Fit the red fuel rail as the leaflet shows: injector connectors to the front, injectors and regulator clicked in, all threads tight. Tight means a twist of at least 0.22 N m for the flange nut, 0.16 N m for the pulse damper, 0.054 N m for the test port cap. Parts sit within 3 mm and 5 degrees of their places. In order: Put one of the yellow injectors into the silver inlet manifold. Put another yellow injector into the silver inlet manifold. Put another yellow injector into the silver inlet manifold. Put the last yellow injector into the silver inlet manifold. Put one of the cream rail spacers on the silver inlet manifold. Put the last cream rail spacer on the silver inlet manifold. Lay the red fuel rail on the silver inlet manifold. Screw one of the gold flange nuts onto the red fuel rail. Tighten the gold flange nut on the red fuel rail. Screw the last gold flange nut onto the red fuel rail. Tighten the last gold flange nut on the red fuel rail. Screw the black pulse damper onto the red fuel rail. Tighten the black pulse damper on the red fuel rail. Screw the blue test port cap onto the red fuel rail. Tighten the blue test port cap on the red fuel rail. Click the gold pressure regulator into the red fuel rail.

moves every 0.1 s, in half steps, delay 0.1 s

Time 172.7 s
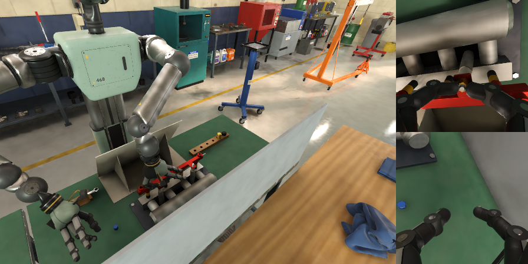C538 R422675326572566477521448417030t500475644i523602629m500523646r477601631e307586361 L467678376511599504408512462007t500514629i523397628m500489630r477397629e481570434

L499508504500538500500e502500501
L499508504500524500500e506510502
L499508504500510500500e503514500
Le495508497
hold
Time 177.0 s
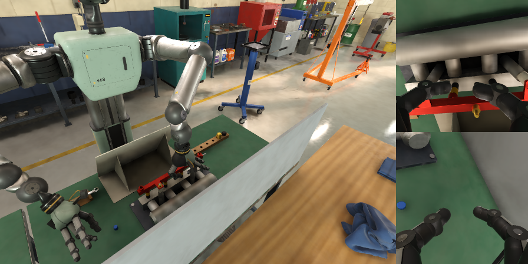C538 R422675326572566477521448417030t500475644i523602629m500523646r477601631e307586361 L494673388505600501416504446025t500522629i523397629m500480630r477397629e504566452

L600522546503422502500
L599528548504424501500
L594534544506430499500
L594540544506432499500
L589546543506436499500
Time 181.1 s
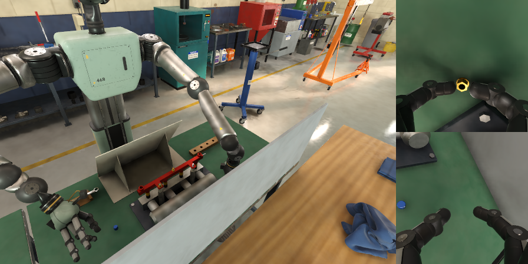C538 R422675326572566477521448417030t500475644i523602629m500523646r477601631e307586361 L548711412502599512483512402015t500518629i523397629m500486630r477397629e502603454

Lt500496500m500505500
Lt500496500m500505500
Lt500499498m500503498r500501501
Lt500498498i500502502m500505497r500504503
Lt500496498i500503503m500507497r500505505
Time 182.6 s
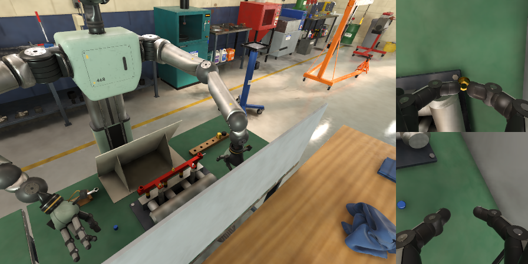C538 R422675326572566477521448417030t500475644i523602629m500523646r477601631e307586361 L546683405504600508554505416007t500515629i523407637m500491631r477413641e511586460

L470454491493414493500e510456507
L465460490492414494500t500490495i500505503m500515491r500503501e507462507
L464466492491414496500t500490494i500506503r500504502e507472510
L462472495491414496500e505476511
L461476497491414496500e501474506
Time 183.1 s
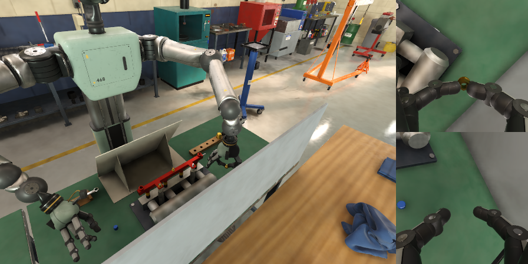C538 R422675326572566477521448417030t500475644i523602629m500523646r477601631e307586361 L538672401505600503598496482007t500515630i523418643m500491631r477419643e515576466

L461478497492414497500i500504502r500503501e500476503
L458482497491412499500e500488503
L456488500490414500500e503492507
L457486499488414499500e503490507
L457492502490414500500e500490503
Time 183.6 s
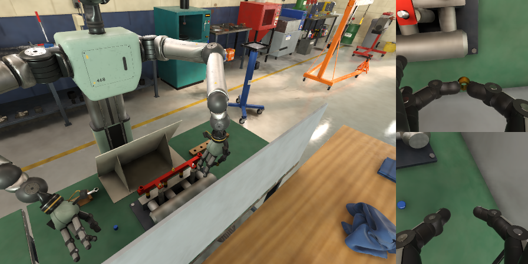C538 R422675326572566477521448417030t500475644i523602629m500523646r477601631e307586361 L526667400506600499580495560007t500515630i523422645m500491631r477423645e517570469

L456494503489414502500e502498504
L455496505489414502500e504506505
L453502508490414503500e502502504
L453504511489414505500e504510505
L453506511488414504500e507520510
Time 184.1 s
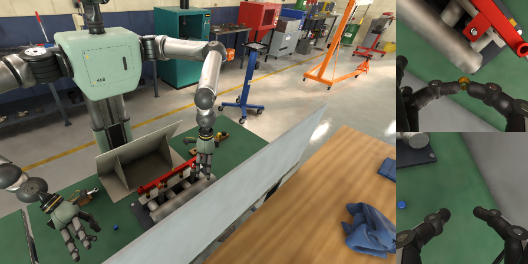C538 R422675326572566477521448417030t500475644i523602629m500523646r477601631e307586361 L514667400507600495511504599007t500515630i523422645m500491631r477423645e518569471

L454512517488414504500e507526510
L453516521489416505500e507528510
L459516523489428505500
L469518522492444504500
L484512516495466504500
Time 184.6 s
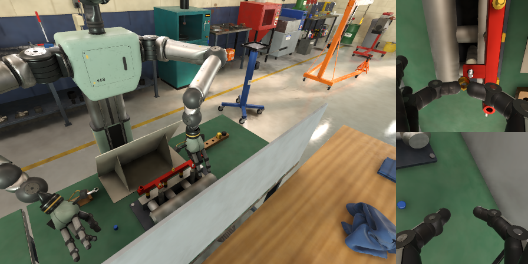C538 R422675326572566477521448417030t500475644i523602629m500523646r477601631e307586361 L502671404509599490441513580007t500515630i523422645m500491631r477423645e520575475

hold
hold
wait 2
L500498503500500500500
L502500501
hold
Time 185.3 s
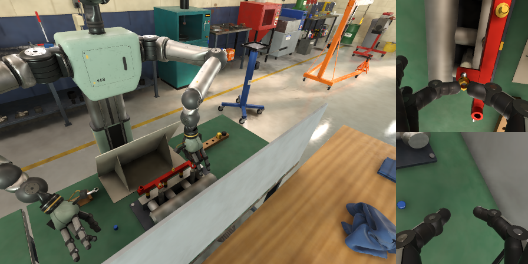C538 R422675326572566477521448417030t500475644i523602629m500523646r477601631e307586361 L501672405509599490433513573007t500515630i523422645m500491631r477423645e521577476

hold
hold
L502504504505500506500
L503508502512500511500
L504510501509500509500
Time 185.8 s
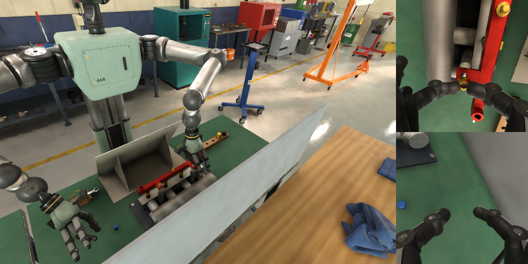C538 R422675326572566477521448417030t500475644i523602629m500523646r477601631e307586361 L501673405506600493433509573007t500515630i523422645m500491631r477423645e521578475

L502510501
L499508504
L499506504500500500500
L500506503
L500504503
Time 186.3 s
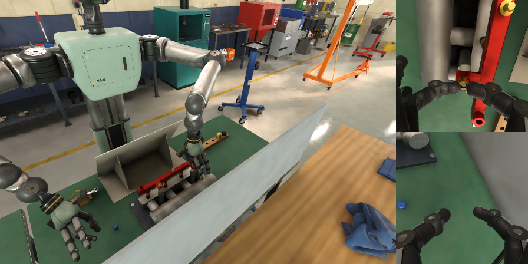C538 R422675326572566477521448417030t500475644i523602629m500523646r477601631e307586361 L501676405503600496433505574007t500515629i523422645m500490631r477423645e520579473

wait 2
Li500491495m500515490r500491495
hold
Li500491495r500491495
Li500491495r500491495
Li500491495r500491495
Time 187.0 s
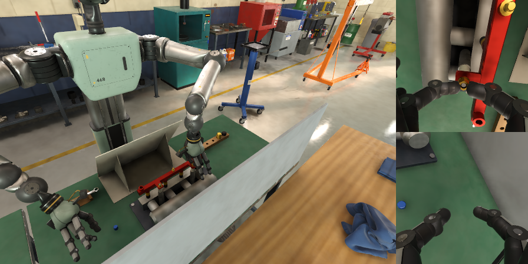C538 R422675326572566477521448417030t500475644i523602629m500523646r477601631e307586361 L501676405503600496433505574007t500515629i523414641m500490631r477414640e520579473

Li500492494r500492494
Li500493495r500492494
Li500495496r500493495
hold
hold
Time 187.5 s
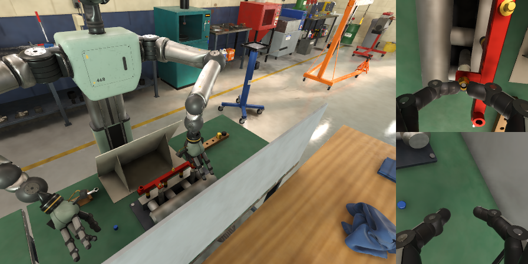C538 R422675326572566477521448417030t500475644i523602629m500523646r477601631e307586361 L501676405503600496433505574007t500515629i523401632m500490631r477401632e520579473

L500504503500542500500
L500504503500584500500e500482497
L498504503500600500500
L498504503500600500500
L498504503500602500500
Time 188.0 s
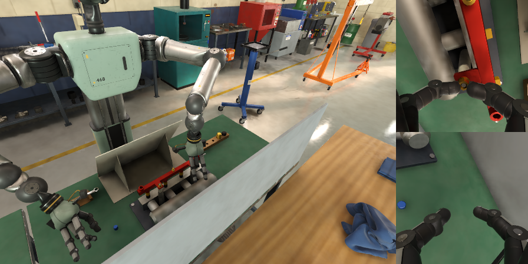C538 R422675326572566477521448417030t500475644i523602629m500523646r477601631e307586361 L501676405501600495476505597007t500515629i523403634m500490631r477399631e520576473

L498504503500604500500e496478492
L499504504500602500500
L499504504500602500500
L499504504500602500500e488480482
L499504504500602500500
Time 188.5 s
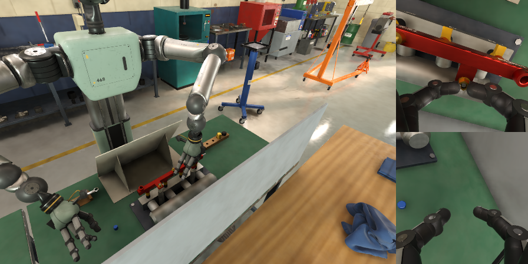C538 R422675326572566477521448417030t500475644i523602629m500523646r477601631e307586361 L500676405497600496566505575007t500515629i523403634m500490631r477399631e519571472

L499504504500602500500
L499504504500602500500i500497497r500497497e485478480
L499504504500602500500i500497497
L499504504500602500500e488494482
L499504504500602500500i500497497
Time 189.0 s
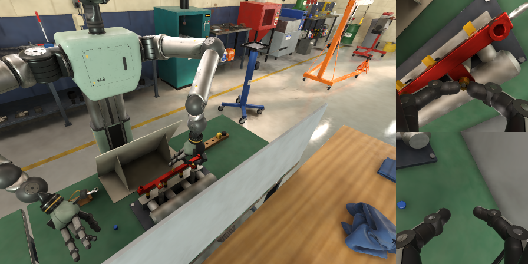C538 R422675326572566477521448417030t500475644i523602629m500523646r477601631e307586361 L500676405496600500599504489007t500515629i523403634m500490631r477398629e515564468

L499504504500602500500t500491495i500497497e494504488
L499504504500604500500i500497497
L499504504500600500500e494506488
L499504504500604500500e495512489
L499504504500602500500e496506492
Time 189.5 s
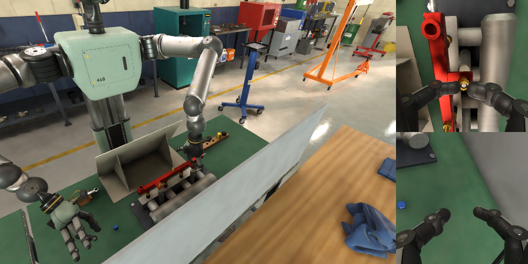C538 R422675326572566477521448417030t500475644i523602629m500523646r477601631e307586361 L501676406498600503548504413007t500515629i523405635m500491631r477396628e514563465

L499504504500602500500e496506492
L500504503500602500500
L500504503500602500500e493496490
L499504502500602500500e498502496
L499504502500600500500
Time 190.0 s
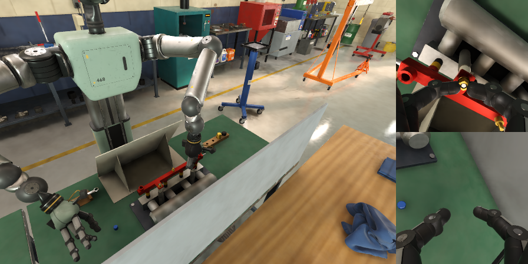C538 R422675326572566477521448417030t500475644i523602629m500523646r477601631e307586361 L501676406502600503455503411007t500515629i523405636m500490631r477396628e513562464

L499504502500604500500e498502496
L499504502500602500500
L499504502500600500500
L499504502500602500500
L499504502500594500500
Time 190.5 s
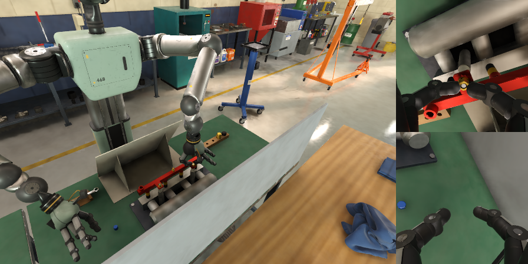C538 R422675326572566477521448417030t500475644i523602629m500523646r477601631e307586361 L501676405504600500401504485007t500515629i523405636m500490631r477396628e512560464

L498504503500560500500
L499504504500522500500
hold
hold
Lt500495498i500498499m500508496
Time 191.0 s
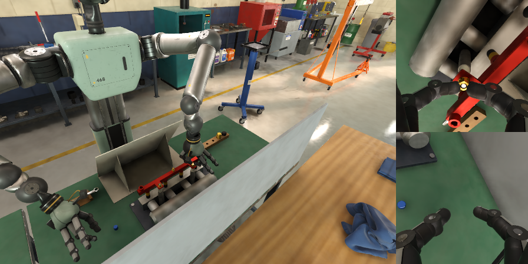C538 R422675326572566477521448417030t500475644i523602629m500523646r477601631e307586361 L501676405504600498405504530007t500515629i523405636m500490631r477396628e511556464

Lt500500499i500499500m500501500
Lt500501500m500499500
hold
Lt500502500m500498500
hold
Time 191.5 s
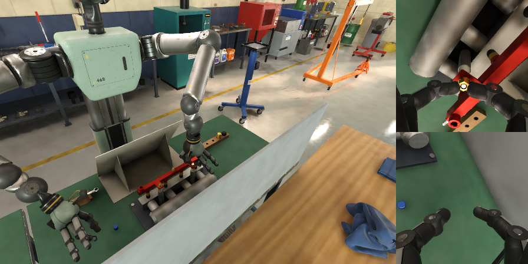C538 R422675326572566477521448417030t500475644i523602629m500523646r477601631e307586361 L501676405504600498405504530008t500516629i523406636m500490630r477396628e511557464

Lt500506500m500494500
Lt500506500i500495496m500491500r500500501
Lt500503500m500493500
Li500495496m500497500r500501501
Lt500499500i500495496
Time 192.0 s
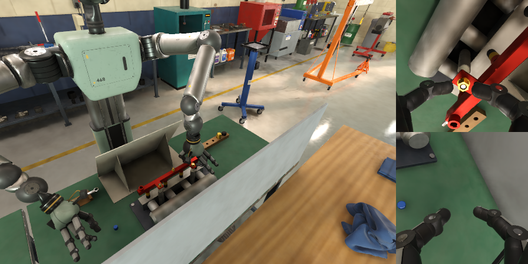C538 R422675326572566477521448417030t500475644i523602629m500523646r477601631e307586361 L501677405504600498405504530022t500521629i523402633m500481630r477396628e511557464

hold
L500498503500500497500
L499498502497500493500i500498498m500501500
L498498503497500490500i500498498
L497498505497500490500i500497498
L499498504497476493500i500497497
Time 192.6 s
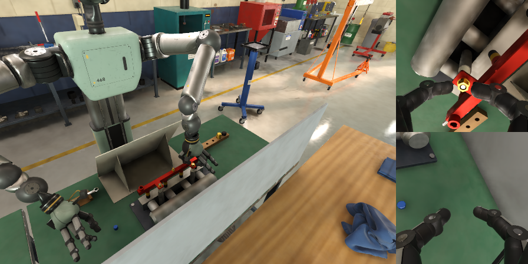C538 R422675326572566477521448417030t500475644i523602629m500523646r477601631e307586361 L501676405508600497405509530021t500520629i523400631m500482630r477397629e510556463

L500498503500434497500i500498498
L500500503500404500500
L500500503500396500500
L500500503500396500500
L500498503500394500500
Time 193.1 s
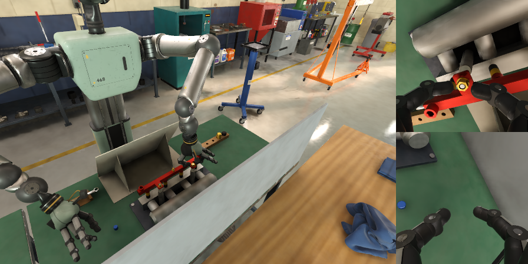C538 R422675326572566477521448417030t500475644i523602629m500523646r477601631e307586361 L501676405511599503406511468020t500520629i523397629m500482630r477397629e510561461

L500498503500396500500
L500498503500396500500
L500500503500396500500
L500500503500396500500
L499498504500396500500e505516506
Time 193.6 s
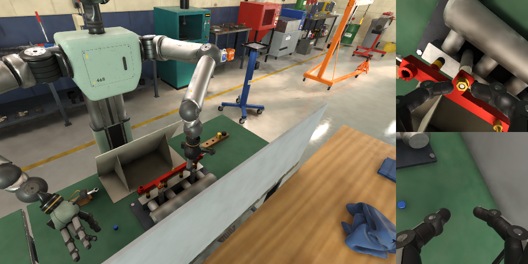C538 R422675326572566477521448417030t500475644i523602629m500523646r477601631e307586361 L501676405503599511477511403020t500520629i523397629m500482630r477397629e512570461

L499498504500394500500e507506510
L500498503500396500500
L500498503500394500500
L500500503500394500500e515516523
L500500503500396500500e515508523
